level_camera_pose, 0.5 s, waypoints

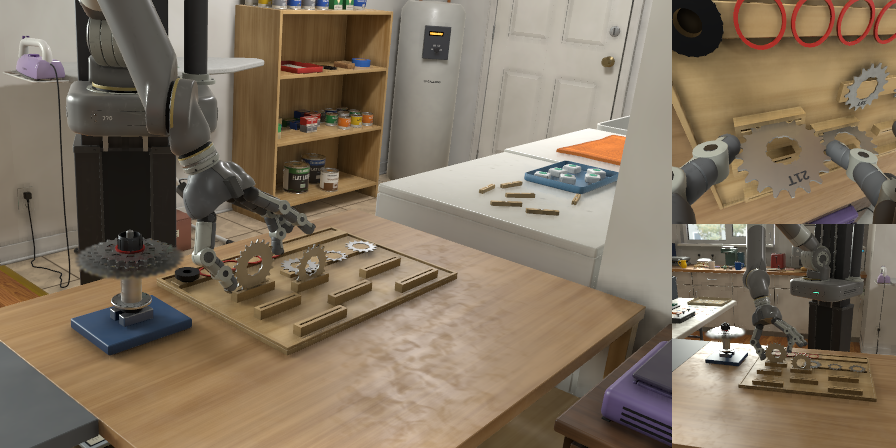R -107 460 1128, 46 89 4, 63 -36 69, 84, tips 0 -55 176, 30 107 170, 0 52 178, -30 107 170. Base. Camera 529, 2 32 95, 100 -7 0
R473615532546589504563464569084t500500500i500500500m500500500r500500500 B500500500

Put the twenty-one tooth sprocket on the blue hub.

R469602528517598512557481580069t500510499i500489506m500485499r500490505
